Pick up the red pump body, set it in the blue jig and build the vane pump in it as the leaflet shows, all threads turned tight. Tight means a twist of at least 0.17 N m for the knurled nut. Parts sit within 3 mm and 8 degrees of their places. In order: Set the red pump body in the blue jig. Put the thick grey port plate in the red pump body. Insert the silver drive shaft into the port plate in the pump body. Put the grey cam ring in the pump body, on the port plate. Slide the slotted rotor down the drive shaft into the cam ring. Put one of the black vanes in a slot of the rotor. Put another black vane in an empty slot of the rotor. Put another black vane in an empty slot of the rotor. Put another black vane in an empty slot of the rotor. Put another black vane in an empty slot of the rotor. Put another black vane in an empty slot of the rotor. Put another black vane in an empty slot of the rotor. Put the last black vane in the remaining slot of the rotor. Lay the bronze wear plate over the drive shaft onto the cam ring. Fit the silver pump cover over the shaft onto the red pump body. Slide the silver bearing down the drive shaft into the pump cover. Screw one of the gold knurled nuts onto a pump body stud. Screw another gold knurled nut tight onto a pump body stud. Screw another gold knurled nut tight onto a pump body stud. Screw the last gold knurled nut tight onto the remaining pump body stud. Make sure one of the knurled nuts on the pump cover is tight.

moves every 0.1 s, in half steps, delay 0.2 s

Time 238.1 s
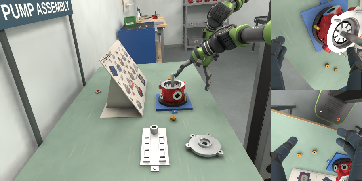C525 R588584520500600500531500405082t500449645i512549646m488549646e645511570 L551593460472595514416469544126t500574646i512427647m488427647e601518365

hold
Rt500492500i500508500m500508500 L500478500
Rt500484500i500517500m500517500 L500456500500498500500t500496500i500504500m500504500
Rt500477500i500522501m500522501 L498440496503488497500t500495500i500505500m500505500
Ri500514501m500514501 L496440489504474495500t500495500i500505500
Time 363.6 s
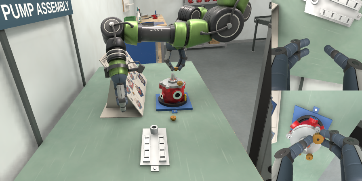C525 R536582477500600500593500537013t500485645i512515647m488515646e626532529 L478584399500600500513500401030t500524645i512477647m488477646e562528416

hold
R503500500
R503508500
R502522501
R502532501
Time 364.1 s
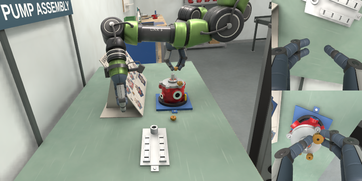C525 R536582477500600500593500537013t500485645i512515647m488515646e626532529 L478584399500600500513500401030t500524645i512477647m488477646e562528416

R500530503
R502524501
R500518500
R503516500
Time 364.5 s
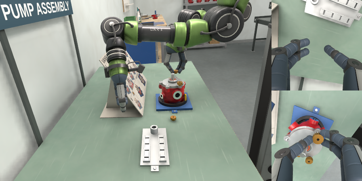C525 R536587477500600500593500537013t500485645i512515647m488515646e626532529 L478584399500600500513500401030t500524645i512477647m488477646e562528416

R503514500
R502510501
R502506501
hold
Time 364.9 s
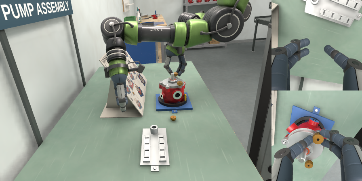C525 R536590477500600500593500537013t500485645i512515647m488515646e626532529 L478584399500600500513500401030t500524645i512477647m488477646e562528416

hold
R504498501t500505498i500494498m500495498
R507496501t500501500i500499500m500500501
Rt500501500m500499500
Rm500499500
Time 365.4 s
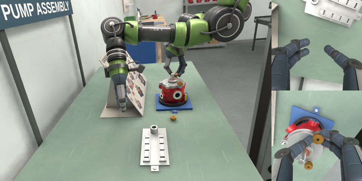C525 R536590477500600500593500537014t500484645i512515646m488515646e626532529 L478584399500600500513500401030t500524645i512477647m488477646e562528416

hold
Ri500499500
hold
Rt500504498
R504500501500520500500
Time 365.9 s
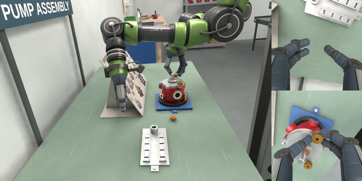C525 R536590477500600500593501537016t500482646i512516647m488515647e626532530 L478584399500600500513500401030t500524645i512477647m488477646e562528416

R504500501500558500500t500505498i500498499
R504500501500596500500t500506498m500498499
R503498503500622500500m500499499
R503498503500636500500t500507498
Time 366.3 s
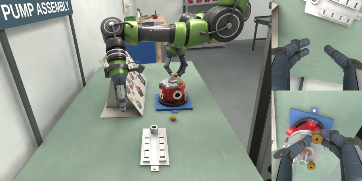C525 R536590477500600500599500512016t500482645i512515647m488515647e625532529 L478584399500600500513500401030t500524645i512477647m488477646e562528416

R503498503500642500500t500504499m500501501
R503498503502644501500i500498499m500498500
R504498501502644501500t500507498i500495499m500495499
R504498501503618500500t500505498i500497499m500496499
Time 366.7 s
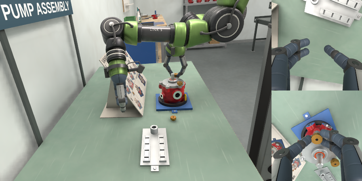C525 R536590478500600499579499438016t500482646i512515646m488515647e616532523 L478584399500600500513500401030t500524645i512477647m488477646e562528416

R503498500503534500500t500501500i500499500m500500499
R502498501501448498500t500499500i500502500m500502500
R503498500500388500500t500497500i500504500m500504500
R503498503500366500500t500496500i500505500m500505501
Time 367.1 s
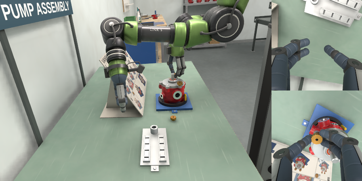C525 R536590477500600500554500416017t500481646i512515646m488515646e612532519 L478584399500600500513500401030t500524645i512477647m488477646e562528416

R502498501500360503500t500496500i500505500m500505500
R500498500500360503500t500502499i500499500m500499500
R500498500499366504500t500507498i500495499m500495499
R498496499499380504500t500503500i500498500m500498500
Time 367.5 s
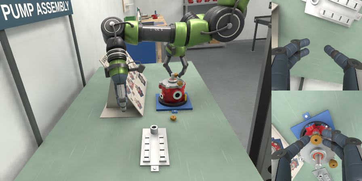C525 R537590477502600500598498479025t500477646i512519646m488519647e621532527 L478583399500600500513500401030t500524645i512477647m488477646e562528416

R500496500499446504500t500502500m500499500
R500496500497524503500t500506498i500497499m500497499
R502498501499590502500t500511495i500493497m500493497
R502500501499624502500t500512495i500491497m500491497
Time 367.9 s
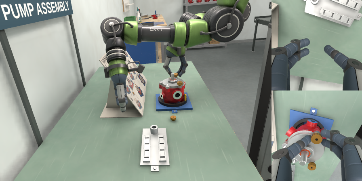C525 R536590477500600500598500519018t500481645i512516646m488516646e625532529 L478584399500600500513500401030t500524645i512477647m488477646e562528416

R502500501499638502500
R503498503500642503500
R503498503502644501500
R503498503501642498500t500510497
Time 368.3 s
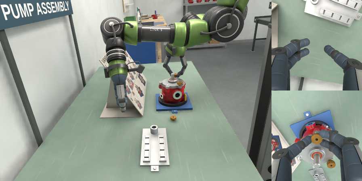C525 R536590477500600499586499448014t500482644i512513645m488513645e618532524 L478584399500600500513500401030t500524645i512477647m488477646e562528416

R503498503501586498500t500505498i500497499m500497499
R503498503503498500500t500499500i500501500m500500499
R504498501503418500500t500498500i500502500m500501500
R504498501502376501500t500497500i500503500m500503500
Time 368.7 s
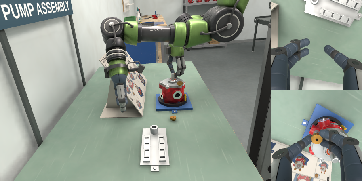C525 R536590477500600499547499412015t500481644i512514645m488514645e611532518 L478584399500600500513500401030t500524645i512477647m488477646e562528416

R503498503502362501500
R502498501500358503500t500498501i500502501m500503501
R500498500499360502500t500501501i500500501m500500501
R498496499497366503500t500506498i500496499m500496499
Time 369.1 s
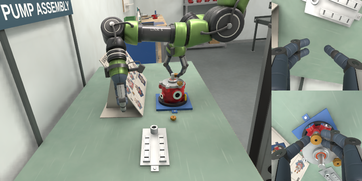C525 R537590478501600500594499466022t500478645i512517646m488517645e620532526 L478583399500600500513500401030t500524645i512477647m488477646e562528416

R497496497499402504500t500511496i500492497m500492497
R498496499498478506500t500512496m500492498
R500498500497552503500i500494499
R503498500499604502500m500493498
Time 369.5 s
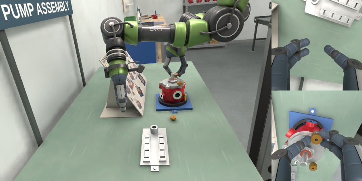C525 R536590477501600501597499523014t500482644i512514645m488513645e625532529 L478584399500600500513500401030t500524645i512477647m488477646e562528416

R502498501499628502500t500510497 L503498500
R502498501500640503500i500494498m500493498
R502498501502644501500
R502498501502644501500
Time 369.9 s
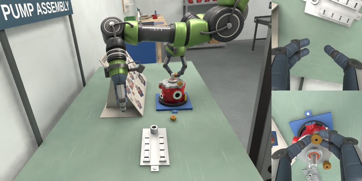C525 R536590477500600499587499450014t500482644i512512645m488513645e619532526 L478584399500600500513500401030t500524645i512477647m488477646e562528416

R502496501503628500500t500508497i500496498m500495498
R502496501503552500500t500503499i500499499m500498499
R502498501501464498500t500499500i500501500m500501500
R502498501500396500500t500498500i500502500m500502500
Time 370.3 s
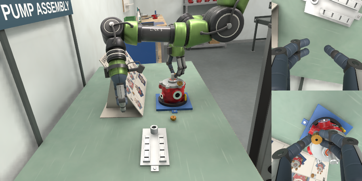C525 R536590477500600500544500410015t500482644i512513645m488513646e610532518 L478584399500600500513500401030t500524645i512477647m488477646e562528416

R503498503500368500500t500497500i500502500m500503500
R503498503500360503500
R502498501500358503500t500498501i500500501m500500501
R500498500499362504500t500503500i500499500m500498500
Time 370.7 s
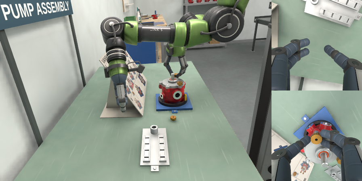C525 R537590477501600500589499455020t500478644i512516645m488516646e618532525 L478584399500600500513500401030t500524645i512477647m488477646e562528416

R498498499499372504500t500508498i500495499m500494499
R498496499499430504500t500512496i500492497m500492497
R500496500499510504500
R502498501499578502500t500510497i500493498m500492498
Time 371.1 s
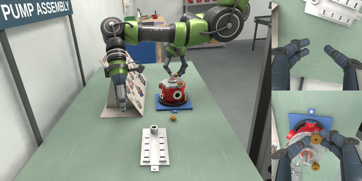C525 R536590477501600501597499524015t500481644i512514645m488513646e625532529 L478584399500600500513500401030t500524645i512477647m488477646e562528416

R502498501499618502500m500492497
R502496501499634502500
R502498501500640503500
R502498501502642501500
